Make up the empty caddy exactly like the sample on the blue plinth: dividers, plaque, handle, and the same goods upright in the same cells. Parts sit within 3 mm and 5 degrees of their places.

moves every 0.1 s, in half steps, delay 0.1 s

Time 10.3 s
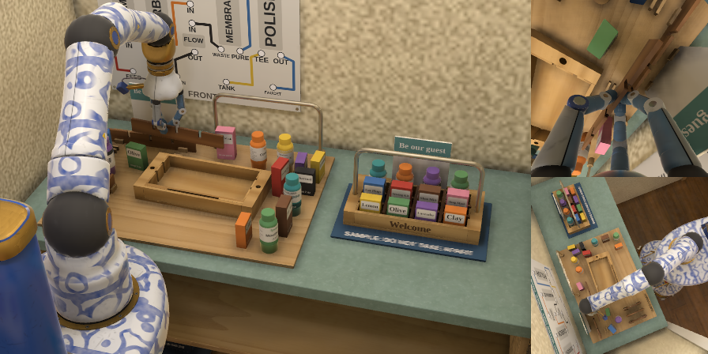C536 R434744645496600503530499595001t500488646i505504645m495504644e417652570

R555486422498502501500
R549490424498502501500
R543498429500502503500
R533508442
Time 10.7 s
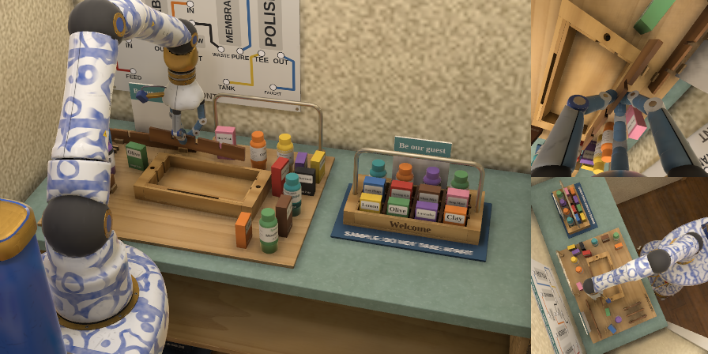C536 R446741628495600503531498595001t500488646i505504645m495504644e422641560

R521516465
R510518487
R503512497
hold
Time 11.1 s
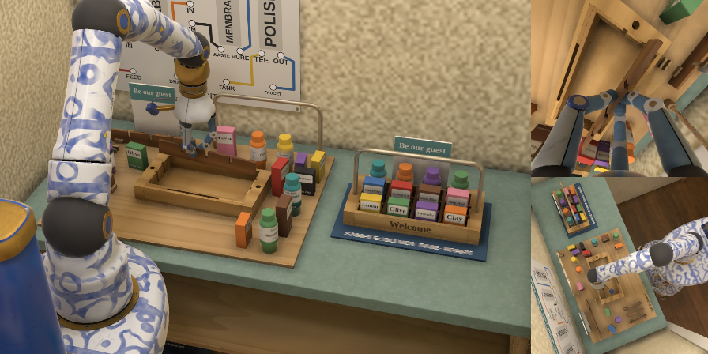C536 R451744620494600503531499595001t500488646i505504645m495504644e425638556

hold
R500500500
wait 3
R500502500499502498500
R499506498496502498500
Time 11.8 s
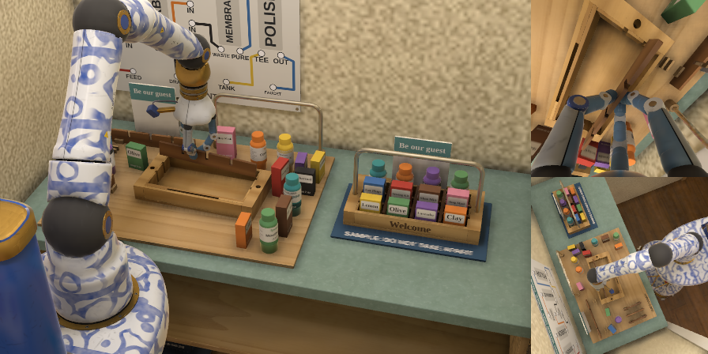C536 R451745620494600503532499595001t500488646i505504645m495504644e425638557

R497510500494500499500
R498510501
R500508500
R500504500
